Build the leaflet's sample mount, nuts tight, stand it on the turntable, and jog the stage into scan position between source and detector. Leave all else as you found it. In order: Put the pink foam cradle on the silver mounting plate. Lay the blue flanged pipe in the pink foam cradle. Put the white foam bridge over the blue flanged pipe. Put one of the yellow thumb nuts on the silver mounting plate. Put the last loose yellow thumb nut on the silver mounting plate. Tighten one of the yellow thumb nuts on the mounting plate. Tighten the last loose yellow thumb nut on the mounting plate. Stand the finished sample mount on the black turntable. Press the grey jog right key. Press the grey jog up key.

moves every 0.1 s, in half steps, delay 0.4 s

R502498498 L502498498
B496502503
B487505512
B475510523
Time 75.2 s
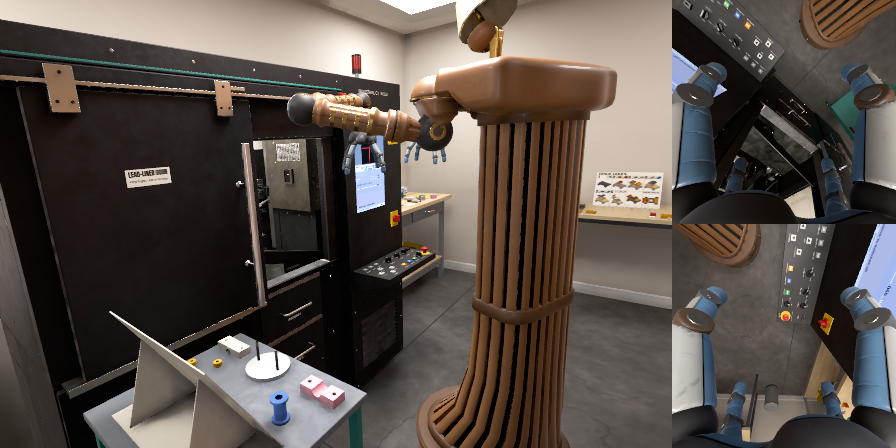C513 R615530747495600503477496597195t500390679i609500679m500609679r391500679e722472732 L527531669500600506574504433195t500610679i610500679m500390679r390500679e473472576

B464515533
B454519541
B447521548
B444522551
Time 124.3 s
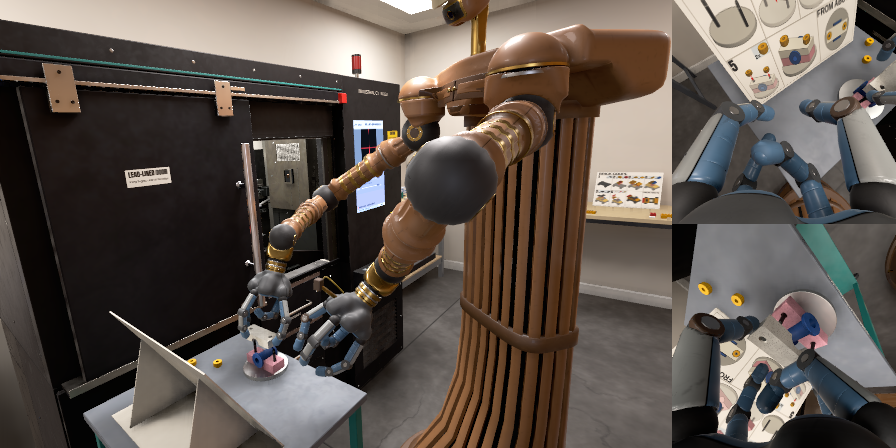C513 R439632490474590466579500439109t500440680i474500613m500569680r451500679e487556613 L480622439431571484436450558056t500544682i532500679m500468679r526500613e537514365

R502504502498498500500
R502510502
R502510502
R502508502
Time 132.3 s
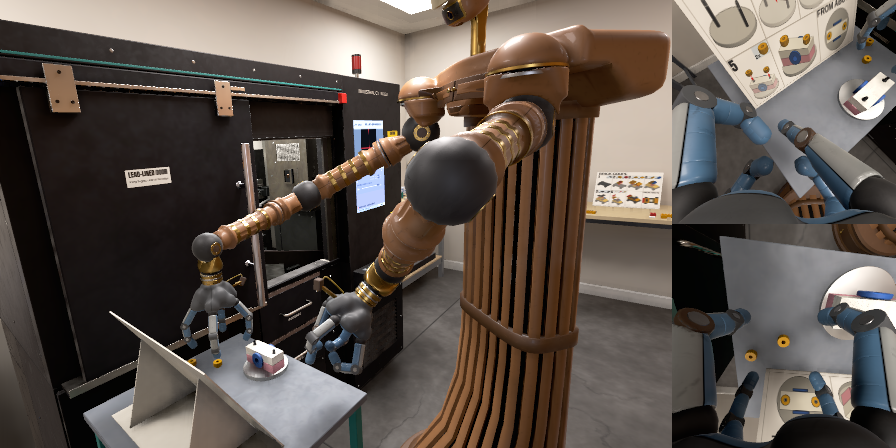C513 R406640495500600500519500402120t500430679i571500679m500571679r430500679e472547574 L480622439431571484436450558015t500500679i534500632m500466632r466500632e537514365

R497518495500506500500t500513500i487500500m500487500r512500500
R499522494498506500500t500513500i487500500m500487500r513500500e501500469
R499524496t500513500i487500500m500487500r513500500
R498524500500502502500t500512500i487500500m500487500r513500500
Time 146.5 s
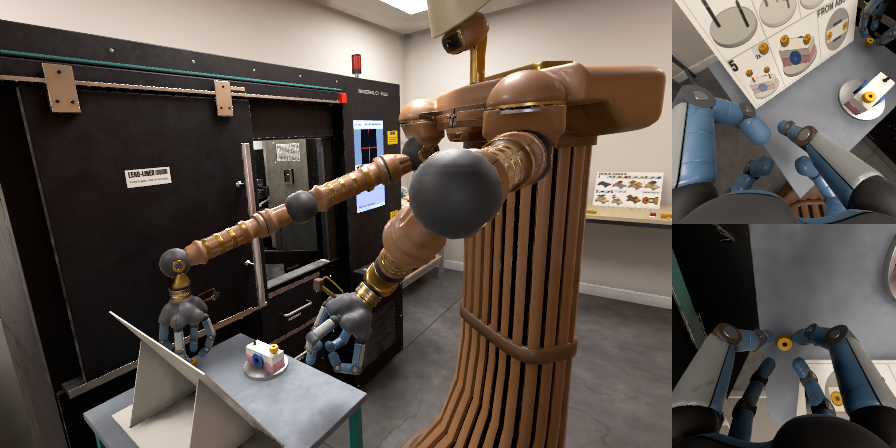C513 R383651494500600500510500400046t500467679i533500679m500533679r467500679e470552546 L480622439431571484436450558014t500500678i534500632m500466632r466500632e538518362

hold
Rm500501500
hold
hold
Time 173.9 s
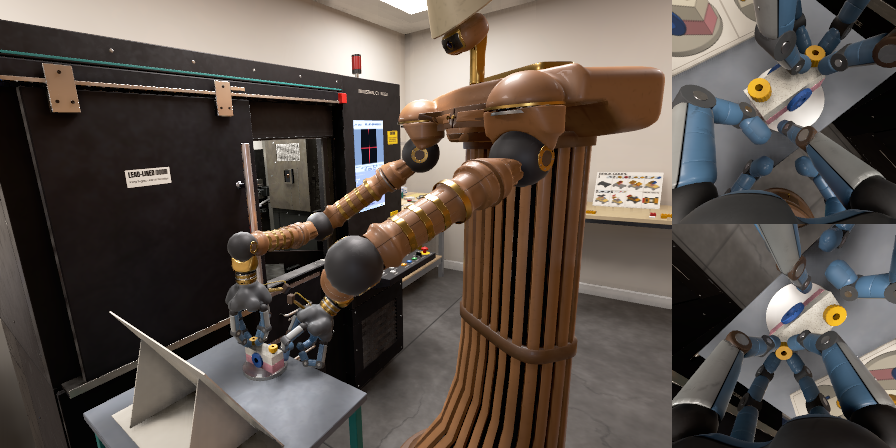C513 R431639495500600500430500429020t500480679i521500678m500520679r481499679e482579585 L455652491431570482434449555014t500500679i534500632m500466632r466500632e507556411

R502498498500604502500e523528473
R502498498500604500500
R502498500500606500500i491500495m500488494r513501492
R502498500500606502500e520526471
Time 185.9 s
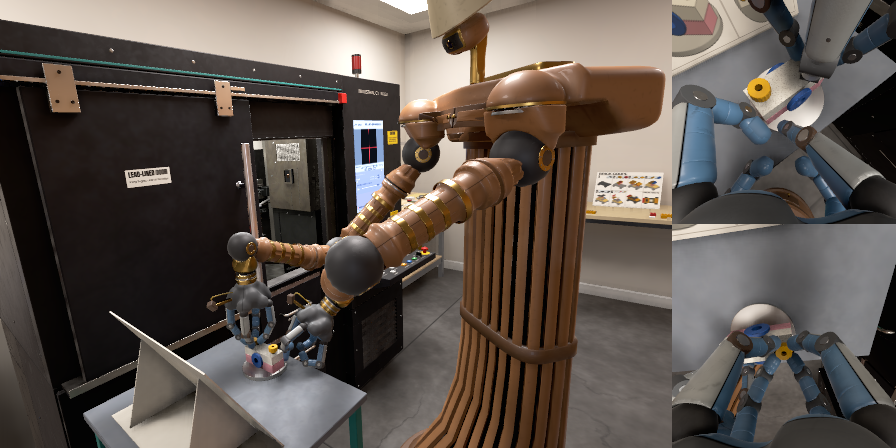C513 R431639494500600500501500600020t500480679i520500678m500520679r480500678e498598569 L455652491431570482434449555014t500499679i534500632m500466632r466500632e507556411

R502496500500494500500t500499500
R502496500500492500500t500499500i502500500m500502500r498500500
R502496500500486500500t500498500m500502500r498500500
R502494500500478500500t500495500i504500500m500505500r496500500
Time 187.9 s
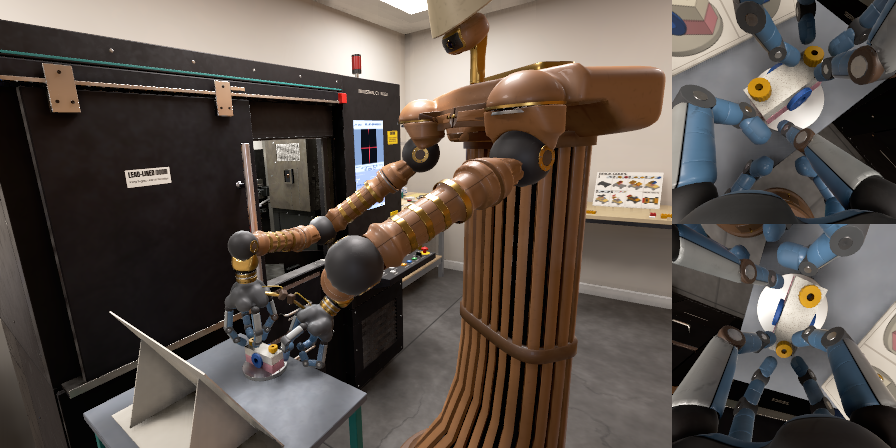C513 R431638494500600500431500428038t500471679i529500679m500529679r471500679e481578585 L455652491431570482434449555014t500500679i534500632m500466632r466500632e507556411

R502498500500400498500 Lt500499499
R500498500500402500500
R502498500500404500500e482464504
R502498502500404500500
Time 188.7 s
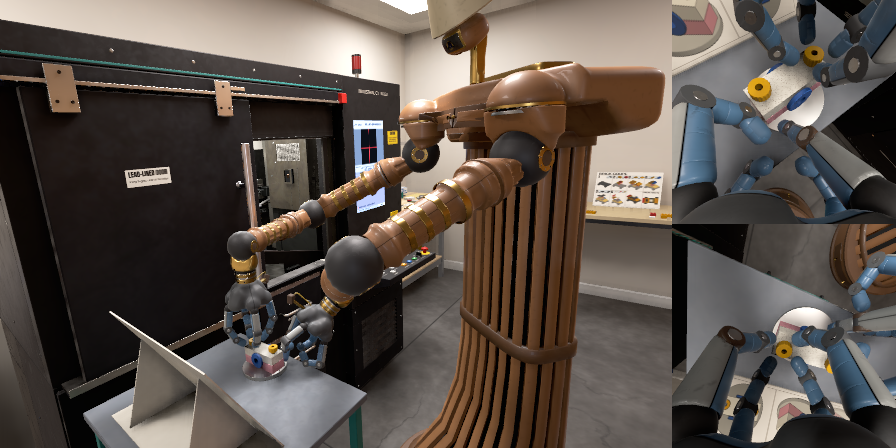C513 R431638494500600500562501422038t500471679i529500679m500529679r471500679e473563590 L455652491431570482434449555015t500501679i534500632m500466632r466500632e507556411

R502498500500402498500
R502498500500404498500
R500498500500404500500e489472496 Lt500498499
R502498500500404500500
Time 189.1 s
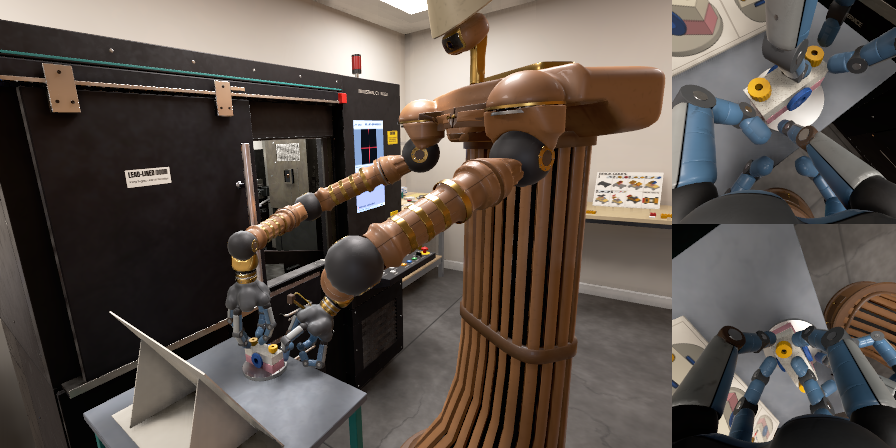C513 R431638494499600500599501485038t500471679i529500679m500529679r471500679e470556590 L455652491431570482434449555015t500500679i534500632m500466632r466500632e507556411

R502498500500412500500
R502502500500434500500
R502504502500460500500
R502502500498482500500e497494497
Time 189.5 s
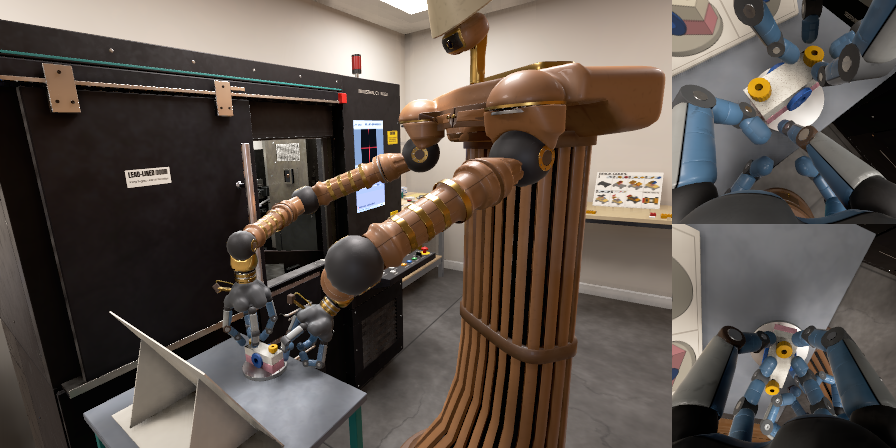C513 R431638494500600501583500556038t500471679i529500679m500529679r471500679e468550590 L455652491431570482434449555015t500500679i534500632m500466632r466500632e507556411

hold
Lt500497499
hold
hold
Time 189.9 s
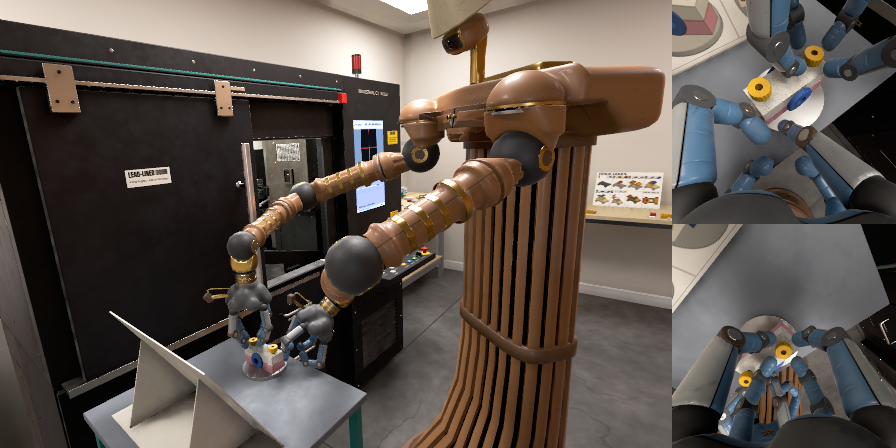C513 R431639494500600500551500586038t500471679i529500679m500529679r471500679e467548590 L455652491431570482434449555015t500500679i534500632m500466632r466500632e507556411

Lt500499499
R502500502 Lt500497498
Lt500499499
hold
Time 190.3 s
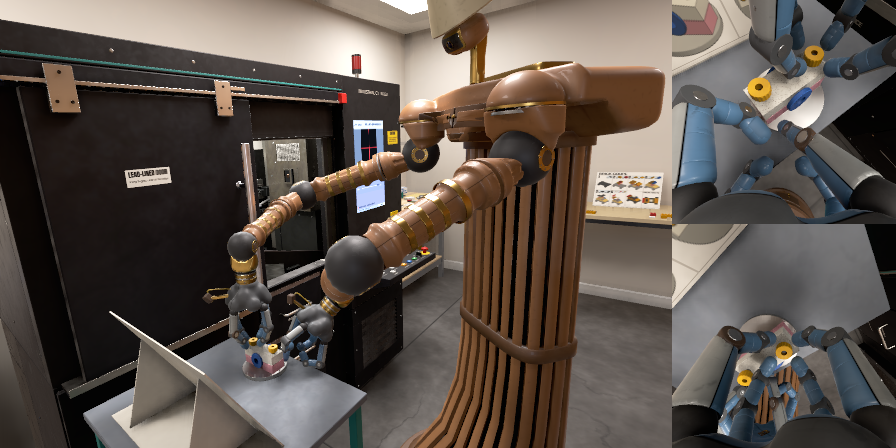C513 R431639494500600500551500586038t500471679i529500679m500529679r471500679e467548590 L455652491431570482434449555014t500500679i534500632m500466632r466500632e507556411

R502500500
hold
Rt500502499i499500500m500499500r501500500
Rt500506499i495500500m500495500r505500500
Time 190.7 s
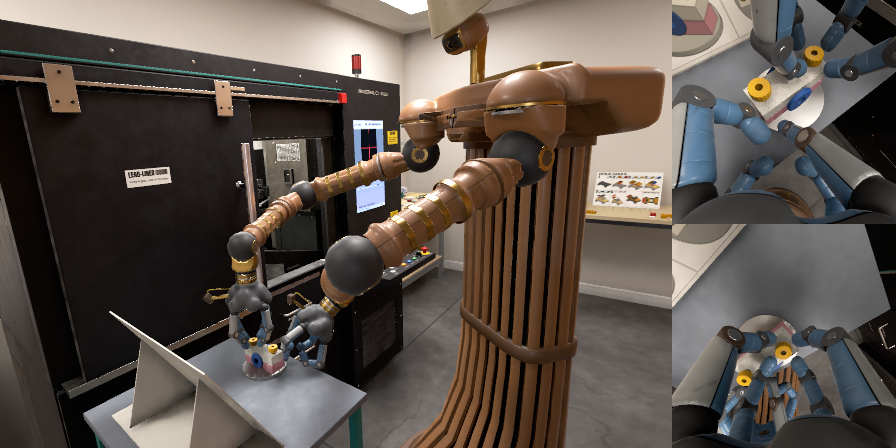C513 R431639494500600500551500586038t500471679i529500679m500529679r471500679e467548591 L455652491431570482434449555015t500500679i534500632m500466632r466500632e507556411

R502498500500502500500
R502498500500504500500t500505500i495500500m500495500r505500500
R502498500500504500500t500504500i495500500m500495500r505500500 Lt500498499
R502500500500506500500t500504500i495500500m500495500r505500500
R502500500500508500500t500502500i495500500m500495500r505500500
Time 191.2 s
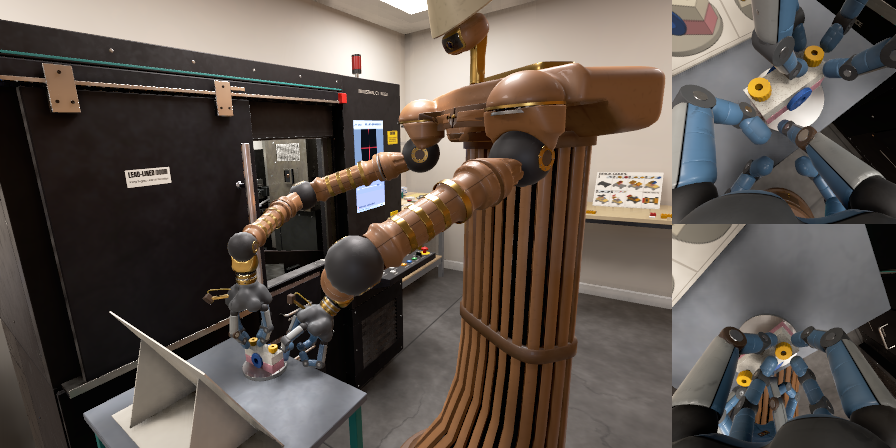C513 R431639494500600500552500586030t500476678i526500679m500525679r474500679e467548590 L455652491431570482434449555015t500500679i534500632m500466632r466500632e507556411

R502498500500534500500i499500499m500499499r501500499
R502500500500572500500t500506497i492500495m500492495r508500495
R502500500500592500500t500511494i484500491m500485491r515500491e507524494
R502498502500596500500t500513492i481500489m500481489r519500489
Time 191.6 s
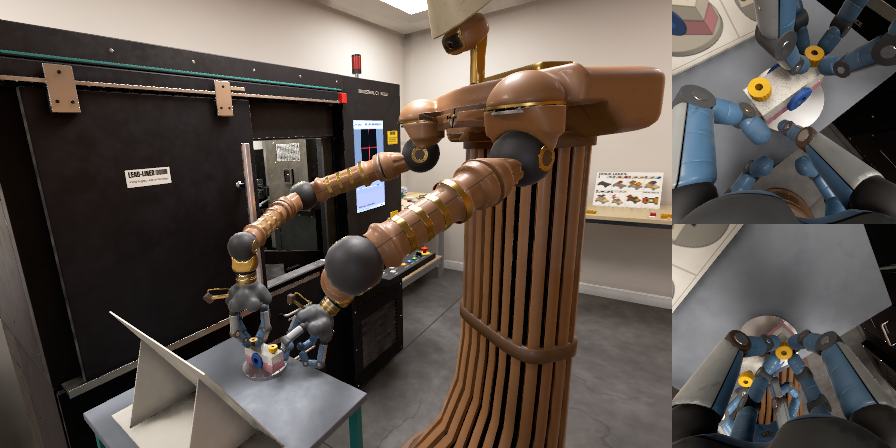C513 R431639494500600500555500583023t500479679i521500680m500521680r479500680e467548590 L455652491431570482434449555015t500500679i534500632m500466632r466500632e507556411

R502498500500596500500
R502498500500596500500i482500490m500482490e508524490
R502496500502596500500t500512494
R502496500502596500500
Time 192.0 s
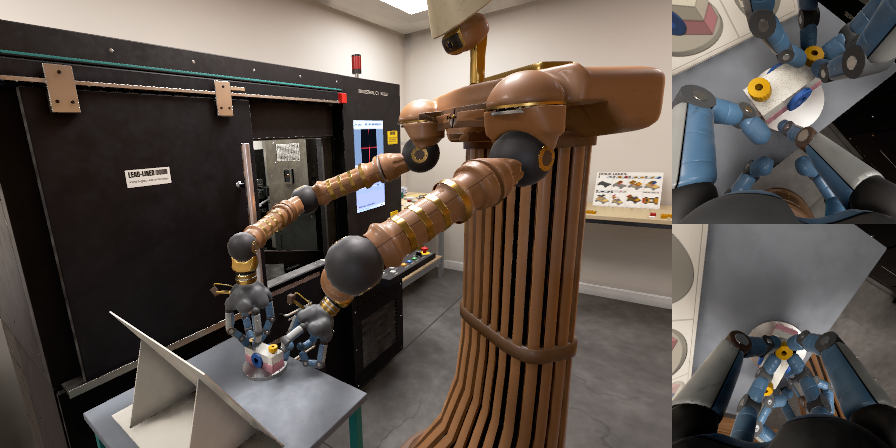C513 R431639494500600499597500526020t500481678i520500678m500520678r480500678e469553591 L455652491431570482434449555015t500500679i534500632m500466632r466500632e507556411

R502496498500596500500
R502498500500596502500e510528492
R502498500500596502500
R502496500500596500500
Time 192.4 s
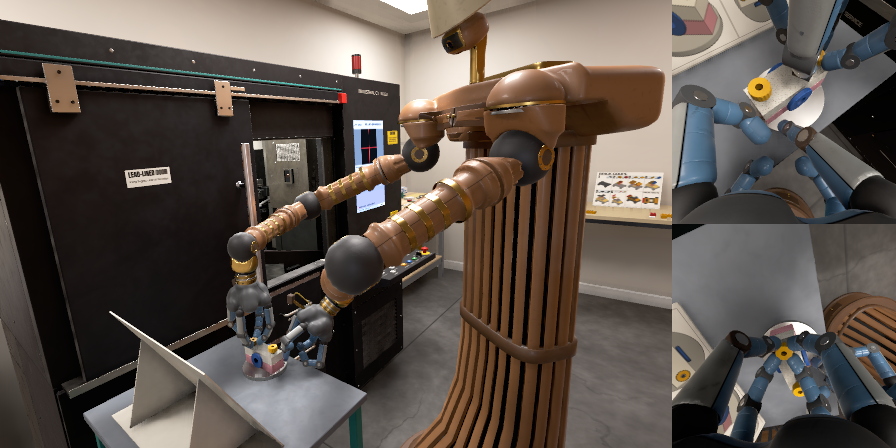C513 R431639494500600500589500454020t500480678i520500678m500520678r480500678e472560590 L455652491431570482434449555015t500500679i534500632m500466632r466500632e507556411

R502496500500598500500e514528487
R502498498500600500500
R502496500500602500500
R502496500500602500500e515532484
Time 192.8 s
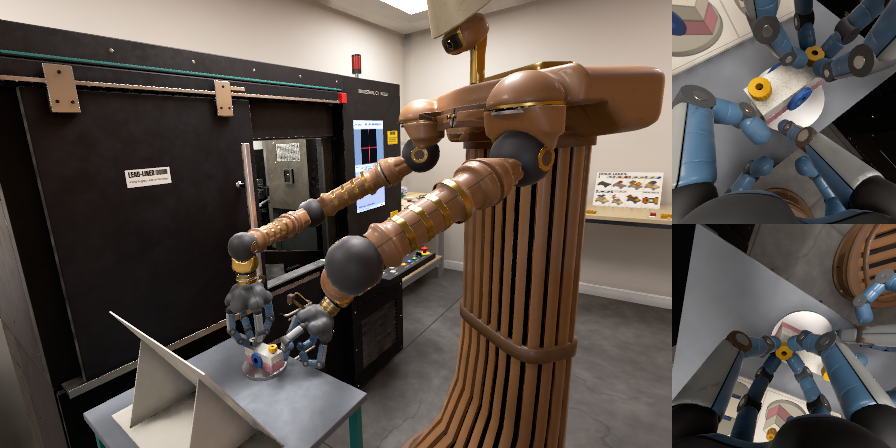C513 R431639494500600500543500410020t500481678i520500678m500520678r480500678e475567589 L455652491431570482434449555015t500501679i534500632m500466632r466500632e507556411

R502498500500600500500
R502498500500600500500 Lt500497498
R504496499500600500500e518530480
R503496497500600502500
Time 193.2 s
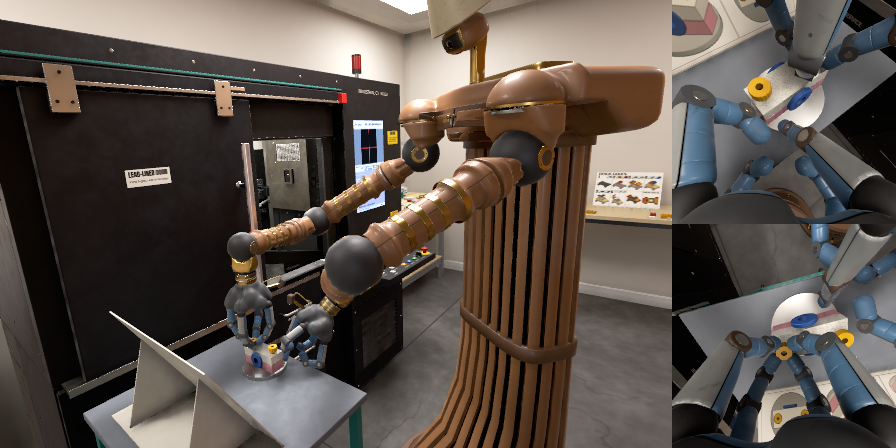C513 R431639494500600500458500409020t500481678i520500678m500520678r480500678e479574587 L455652491431570482434449555015t500501679i534500632m500466632r466500632e507556411

R502496498500600502500
R502498500500600500500e519528475
R502498500500602500500t500512493r517499490
R504496499500606500500
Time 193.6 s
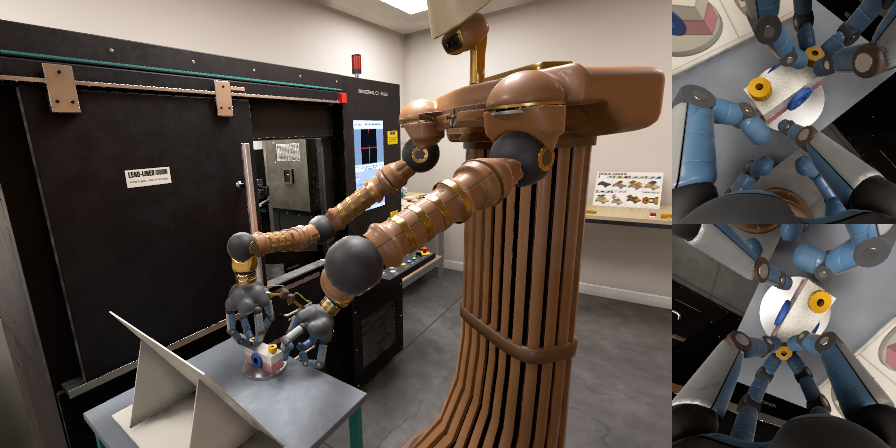C513 R431639494500600500410500455020t500480678i519500678m500520678r480500678e484582584 L455652491431570482434449555015t500501679i534500632m500466632r466500632e507556411

R504496499500606500500e520526471 Lt500496498
R502496500502606502500
R502496500502606502500
R502496498500606502500e520520471
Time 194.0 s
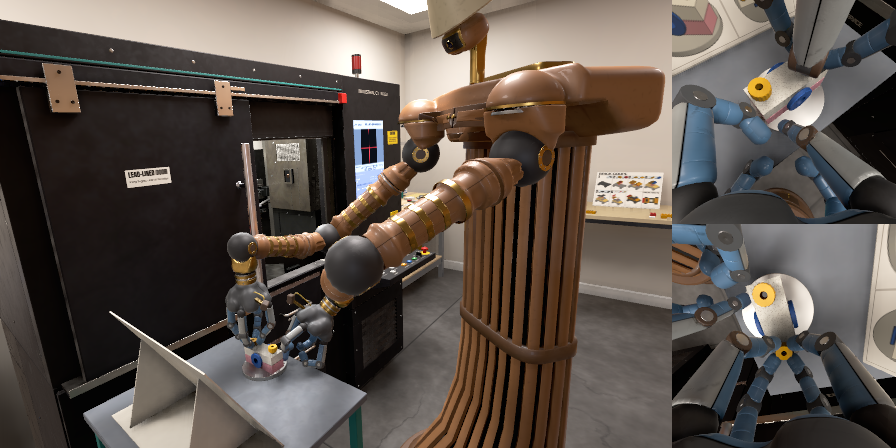C513 R431639494501600499409501542020t500481678i519500678m500520678r480500678e490590578 L455652491431570482434449555015t500501679i534500632m500466632r466500632e507556411

R502496498500606502500
R502496500500592502500i482503490m496482490r517496491
R502496500500552500500
Ri483508491m492482491r517492491
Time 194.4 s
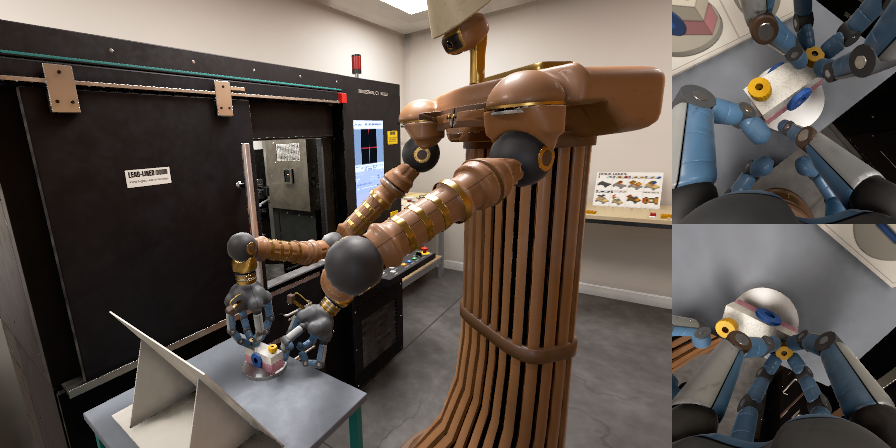C513 R431639494500600500459500591020t500480678i520498678m502520678r480502678e495596572 L455652491431570482434449555015t500500679i534500632m500466632r466500632e507556411

Lt500496498
Ri483509491m491482490r517490491
hold
Ri483509490m490481489r518490490
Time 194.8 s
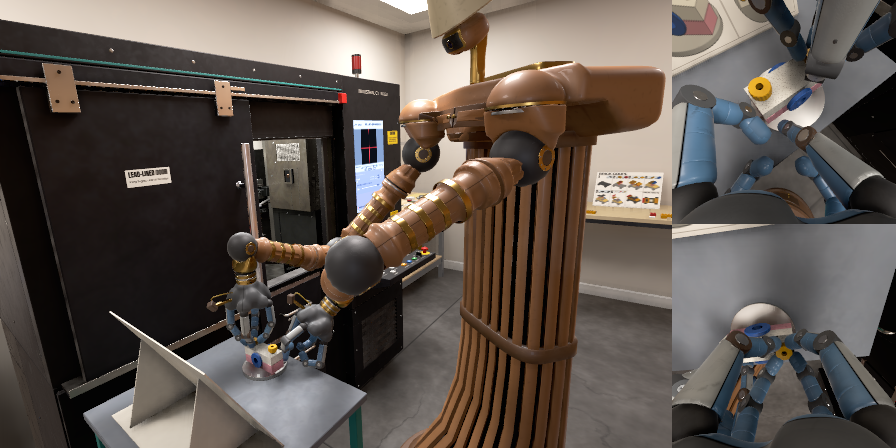C513 R431639495501600500501500600019t500481678i519496678m504520678r480504678e498598569 L455652491431570482434449555015t500500679i534500632m500466632r466500632e507556411

Lt500497498
R503496497500520502500
R503496497500558502500e505506487
R502498500500568500500
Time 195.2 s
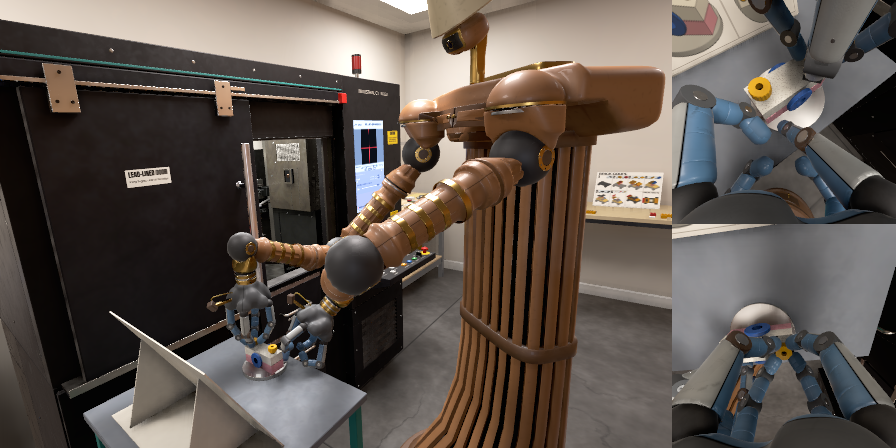C513 R431639495500600500500500600019t500481678i519499678m502520678r480501678e498598569 L455652491431570482434449555014t500500679i534500632m500466632r466500632e507556411

R502498500500538500500 Lt500498499
R503496497500512500500
Rm493481489r518495490
R502498500
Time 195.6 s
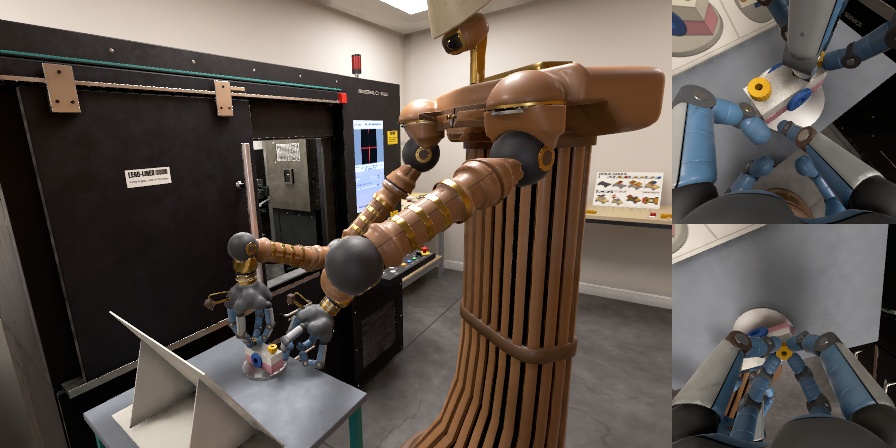C513 R431639495500600500534500594019t500481678i519500678m501520679r480500678e499600567 L455652491431570482434449555014t500500679i534500632m500466632r466500632e507556411

Rt500506497i491503495m496489494r510497495
R502496500500498500500t500501500i499500500m500499500r501500500
R502498500500496500500t500499500i501500500m500501500r499500500
R502498500500494500500t500499500i501500500m499501500r498499500
R502496500500490500500t500498499i501501499m499501499r498499499
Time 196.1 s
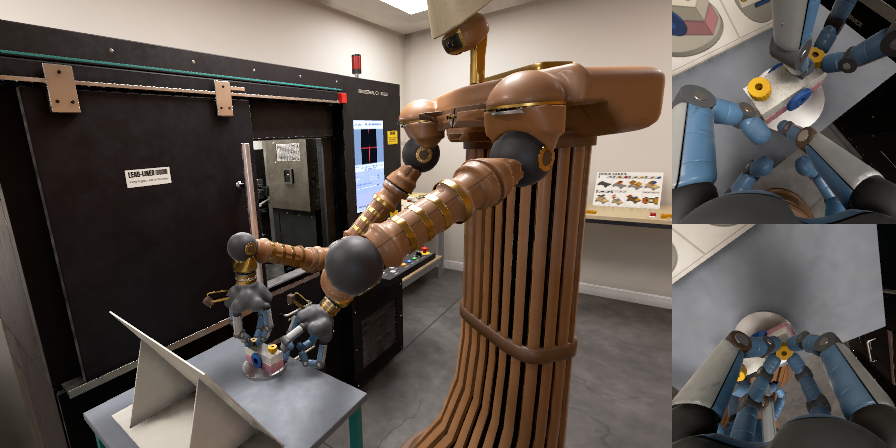C513 R431639494500600500535500594020t500481678i519500678m501520679r480500678e500600566 L455652491431570482434449555014t500500679i534500632m500466632r466500632e507556411

R502494500500484500500t500497499i502500499m499502499r497499499 Lt500498499
R502494500500464500500t500494500i507500499m499506499r494500500
R502496502500430500500t500494501i507500500m499507500e482482520 Lt500499499
R502498502500404500500i505500501m500504500
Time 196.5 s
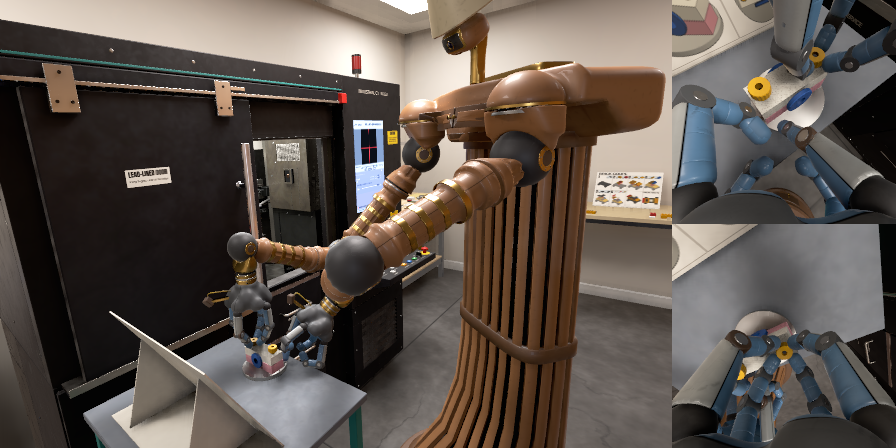C513 R431639494500600500530500595024t500479678i522500679m501523679r478500679e499600566 L455652491431570482434449555014t500500679i534500632m500466632r466500632e507556411

R500498502500398500500t500498501e473474528
R502500500500398498500
R502498502500396498500e471472527 Lt500498499
R502498500498396498500
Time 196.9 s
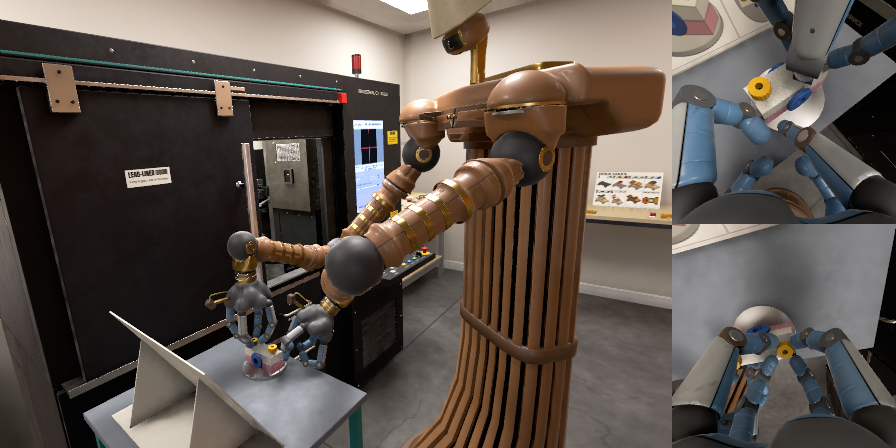C513 R431638494500600501492499600036t500473678i527500678m500528678r473499678e496597570 L455652491431570482434449555015t500500679i534500632m500466632r466500632e507556411

R500498502498398498500e471468527
R500498500500398500500
R500498502500396500500
R502500500500410498500e475468518
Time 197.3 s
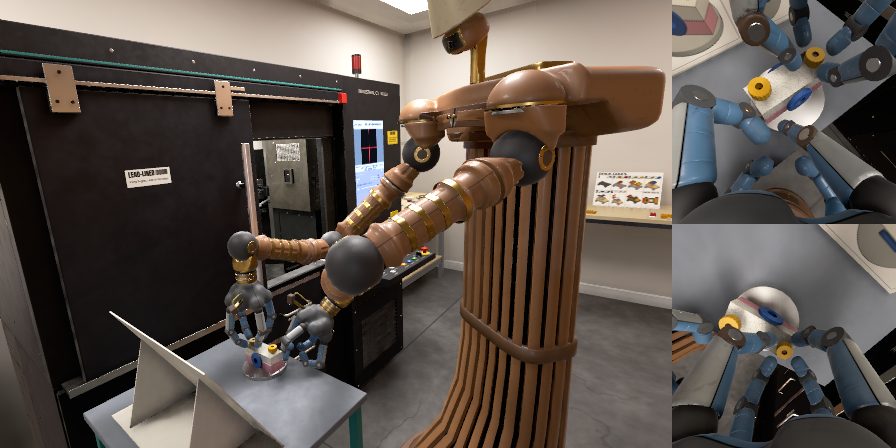C513 R431638494499600501423499563037t500472679i529500679m500529678r472500679e491591577 L455652491431570482434449555015t500500679i534500632m500466632r466500632e507556411

R500502500500438498500
R502504502500464500500 Lt500498499
R504502499500486500500
R502498500
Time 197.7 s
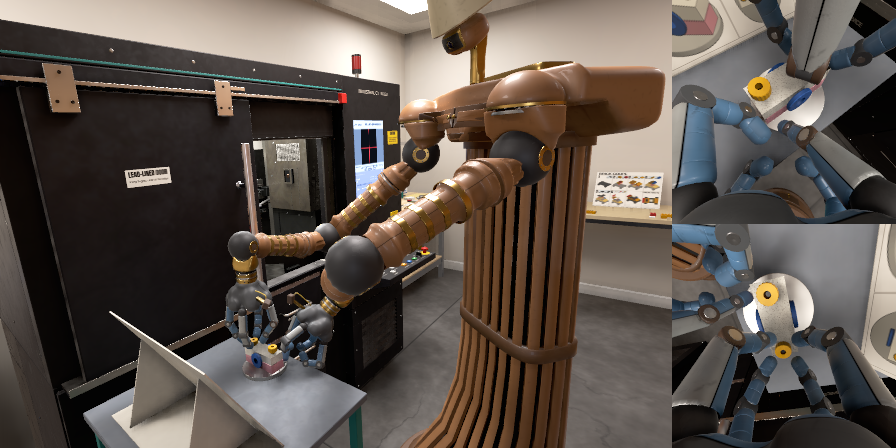C513 R431638494499600500400499490037t500472679i529500679m500529678r472500679e485585582 L455652491431570482434449555015t500500679i534500632m500466632r466500632e507556411

hold
hold
Rt500505500i495500500m500496500r504500500
hold
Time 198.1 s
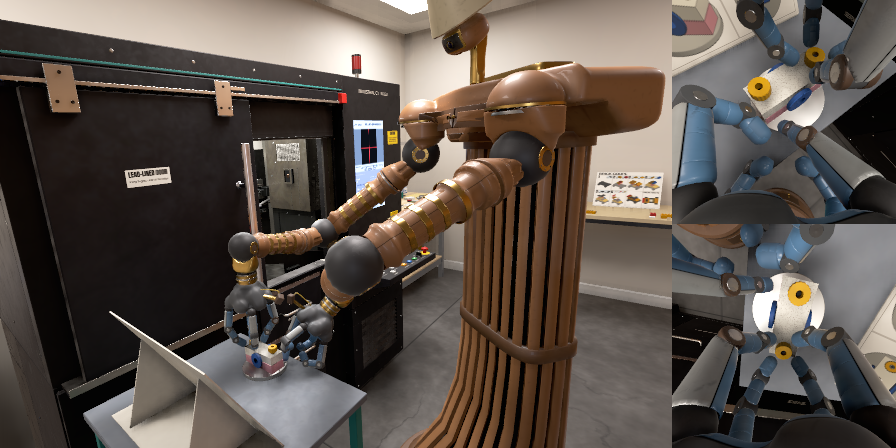C513 R431639494500600500405500468037t500472679i529500679m500529678r472500679e484583583 L455652491431570482434449555015t500500679i534500632m500466632r466500632e507556411

R502500500500504500500t500505500i495500500m500496500r505500500
Rt500505500i495500500m500496500r505500500
R502498500500506500500t500505500i495500500m500496500r505500500
R502498500500514500500t500501500i495500500m500496500r505500500
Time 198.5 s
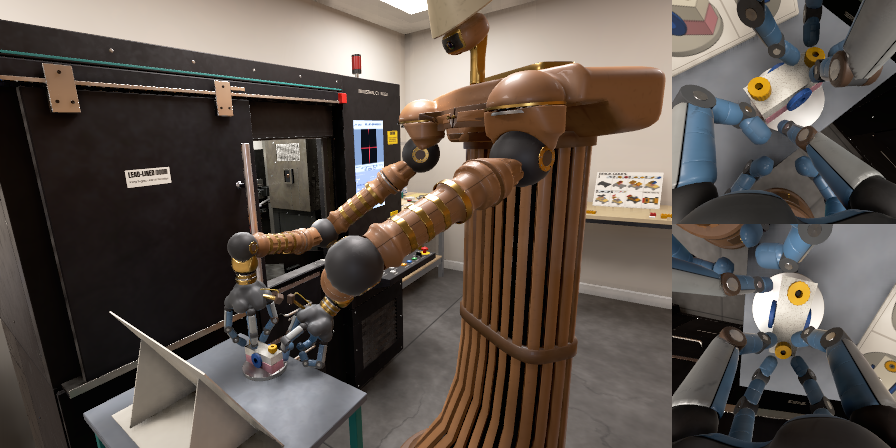C513 R431639494500600500405500468030t500476679i525500679m500526679r475500679e484583583 L455652491431570482434449555015t500500679i534500632m500466632r466500632e507556411

R502498500500536500500i494500500m500495500r501500500
R502500500500558500500i499500499m500495500r500500499e512514487
R502500500500570500500t500503498i497501498m499499499r504499498 Lt500498499
R502500502500568500500t500508497i491502495m499493496r512499495
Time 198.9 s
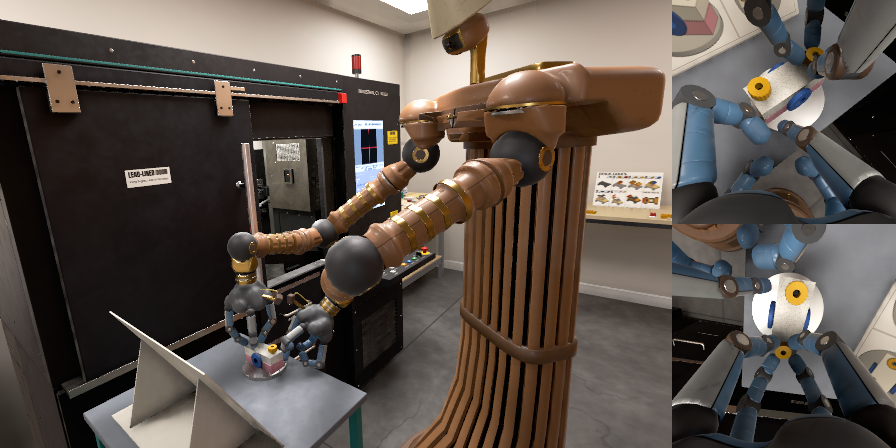C513 R431639494500600500403500474024t500479680i521500679m500522679r478500680e485584582 L455652491431570482434449555015t500500679i534500632m500466632r466500632e507556411

R502500502500540502500t500512494i483501491m497486491r520499490 Lt500497499
R502500500500512502500t500514493i480501489m497480489r522498488
R502498500i480502489m497481489
R502498500500500500500t500512493 Lt500499499
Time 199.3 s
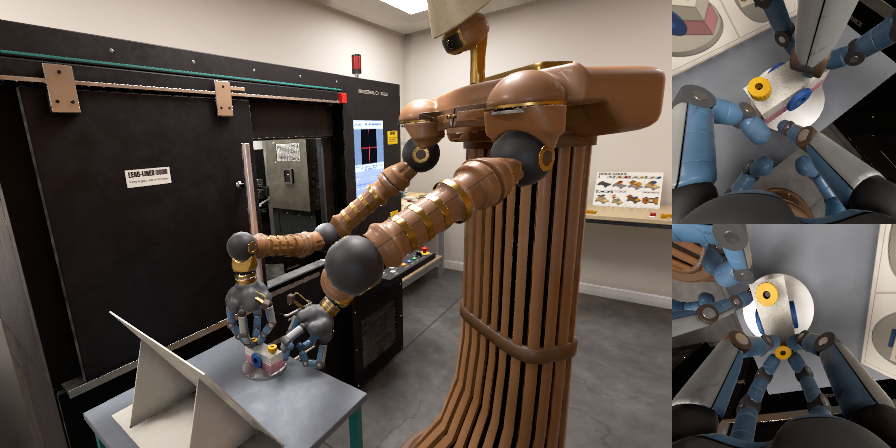C513 R431639494501600500402501522022t500480679i519499679m502521679r478501679e488588579 L455652491431570482434449555015t500500679i534500632m500466632r466500632e507556411

R502498500500506500500r521497488 Lt500496498
R502498500500534500500m496481489 Lt500499499
R502498500500562500500e511512483
R502498500500576502500i481504489r521494488
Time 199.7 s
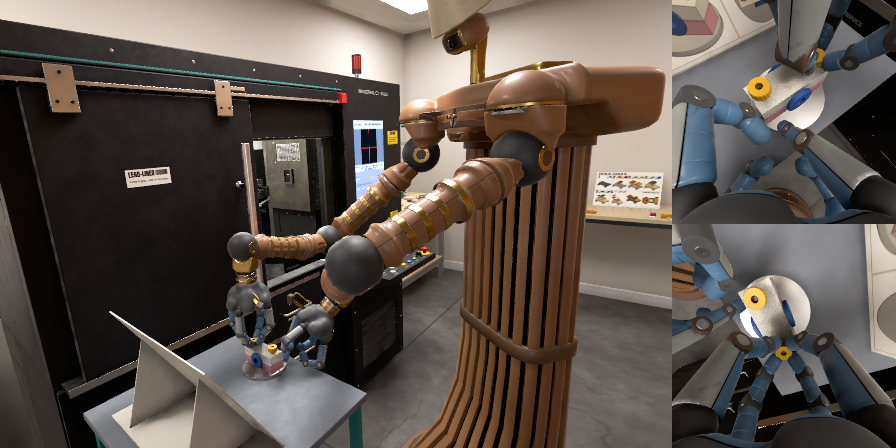C513 R431639494500600500404500528019t500481678i518499679m502520678r480502679e489589579 L455652491431570482434449555014t500500679i534500632m500466632r466500632e507556411

R502498500500574502500i481507490m493481490r520491489
R502498500500546500500i483510490m491482490r520488489
R502498498500516500500i484512491m489483490r521485489
Rt500511494i485513491m487483490r521483488
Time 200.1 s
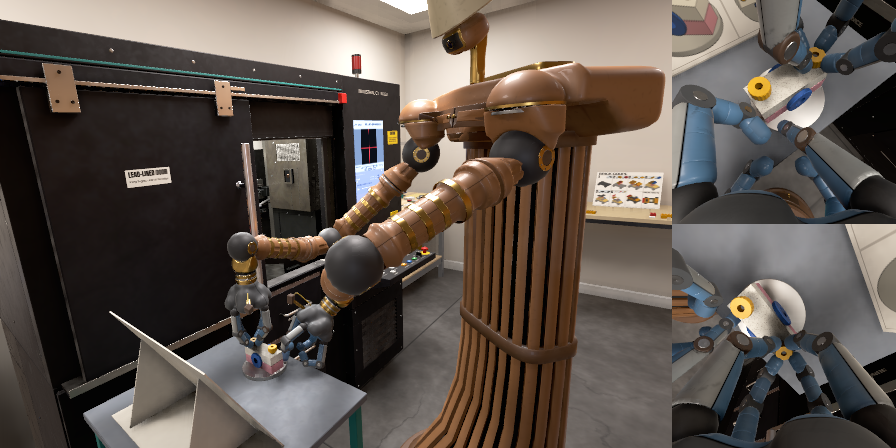C513 R431639494500600500422500562018t500481678i517495678m505519678r480506679e492592576 L455652491431570482434449555014t500500679i534500632m500466632r466500632e507556411

Ri485514491r521482488
R504498499500506502500i485515491m487482489
R504498499500524500500e499500496
R502498498498540500500
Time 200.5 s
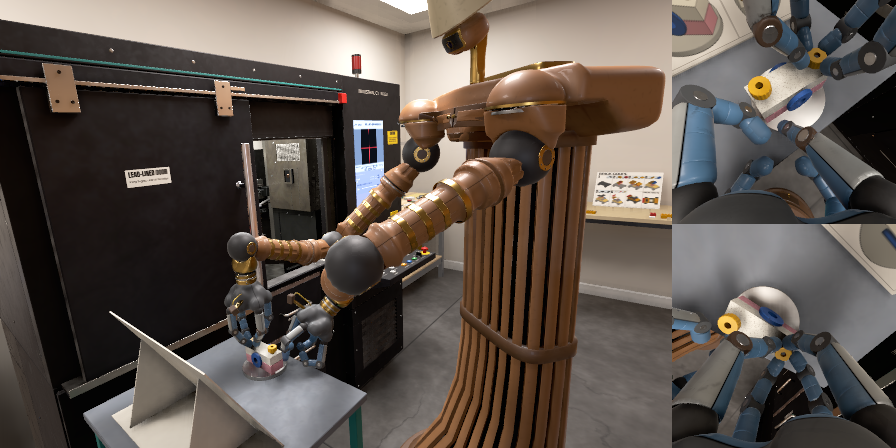C513 R431639495500600500436500577018t500482678i516494678m505519678r479508679e493594574 L455652491431570482434449555014t500500679i534500632m500466632r466500632e507556411

R502498498498532500500m486482489r522483487
hold
R505498495t500513493i487506492m486484490
hold
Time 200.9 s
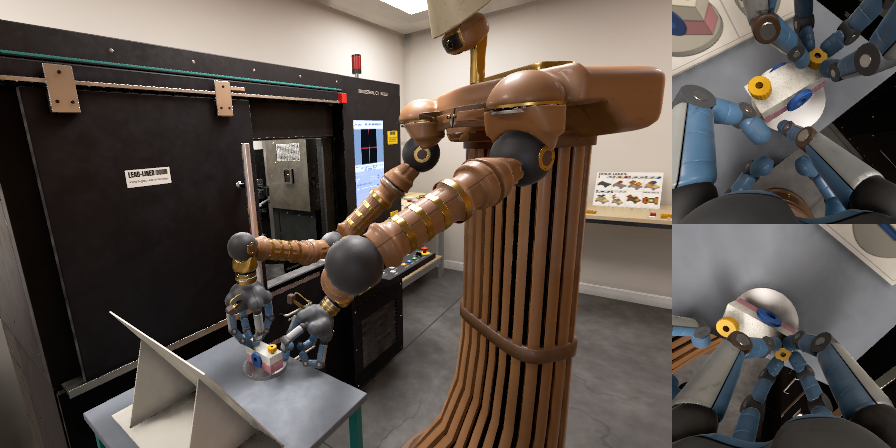C513 R431639495500600500449500586018t500481678i516497678m504519678r478508679e494595574 L455652491431570482434449555014t500500679i534500632m500466632r466500632e507556411

hold
Rt500509495i490503494m496487493r519492490 Lt500500499
Rt500503498i496501498m496496498r506496497 Lt500500499
Rt500499500i501500500m500501500r499500500 Lt500500501
Rt500499500m499501500r498499500 Lt500498500
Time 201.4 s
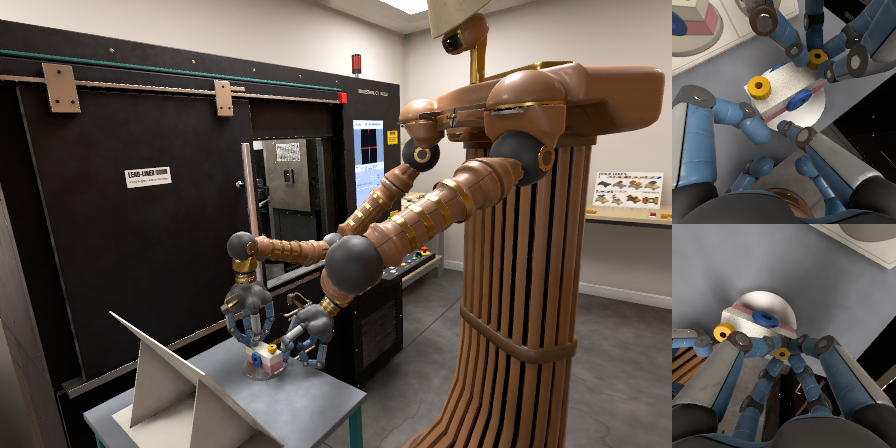C513 R431639495500600500453500588018t500481678i516504678m503519678r478507679e494595573 L455652491431570482434449555014t500499678i534500632m500466632r466500632e507556411

Rt500498500i502500500m499501500r498498500 Lt500499500
Rt500497500i502500500m498502500r498498500 Lt500498498
Rt500494500i507500500m498505499r495497500 Lt500501500
Rt500489500i513498500m496512499r490495499 Lt500500499
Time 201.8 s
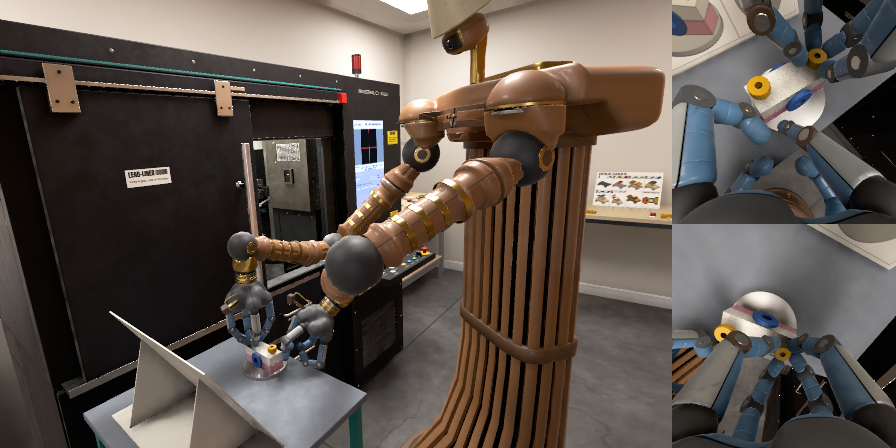C513 R431639494500600500454500589021t500480678i518503678m505521678r476509680e494595573 L456652491431570482434449555014t500500679i534500632m500466632r466500632e507556411

Ri512497501m495514500r492494500
Rm497508501r496495500
R500496500m499502502 Lt500498499
R500476500i502499500m500498501
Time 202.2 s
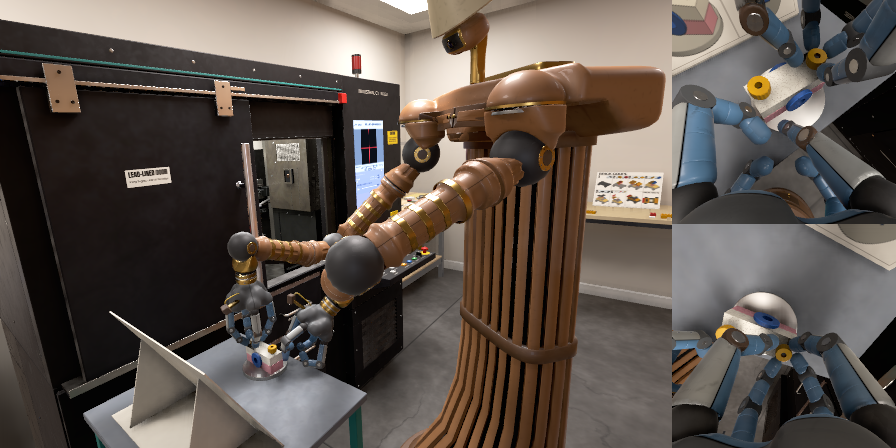C513 R431639494500600500454500589034t500473678i524503678m503526677r471505679e494595573 L455652491431570482434449555015t500501679i534500632m500466632r466500632e507556411

R503452503e482482500
R505440513e476474513 Lt500497499
R508444527498500500500e485484526
R515468548483504506500e529526551 L504496501
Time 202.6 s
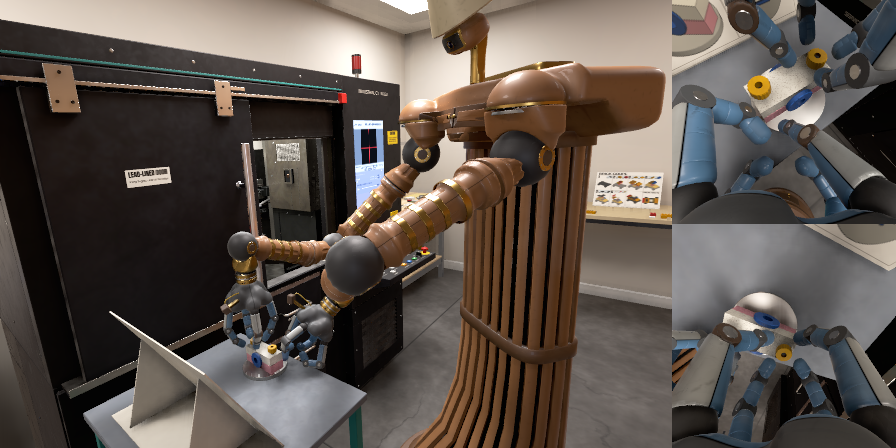C513 R431637494500600500454500589047t500467678i532501679m500534679r467501679e494595573 L455652491431570482434449555015t500501679i534500632m500466632r466500632e507556411

R519494568468508513500e579568573 L504486501
R521506577462508514500e608580573 L509476504
R525512578464508514500e618576554 L517472504t500501501
R525518578468508513500 L525468503
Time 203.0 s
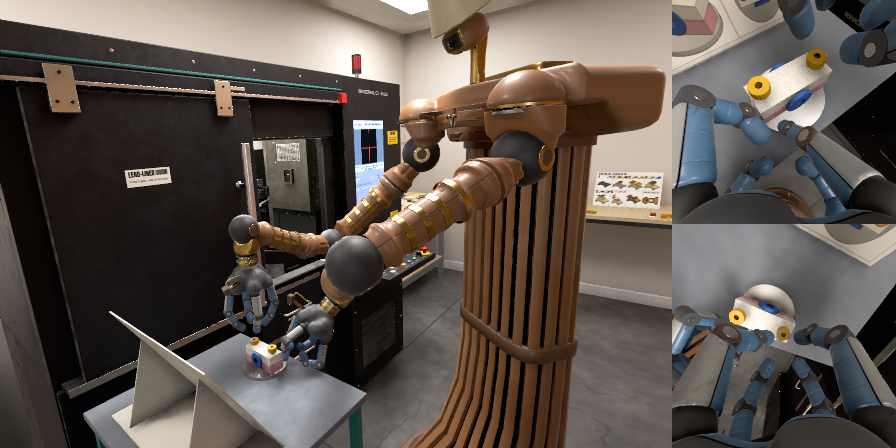C513 R433626502496599491455506589046t500467678i533500679m500533679r467500679e495595580 L456652491431571482434450555014t500499678i534500632m500466632r466500632e507556411

R523520577468508513500 L533458501
R522518575468508511500 L539448502
R522518575470508511500 L530454498511492502500
R522518575470508513500 L517468492528480504500
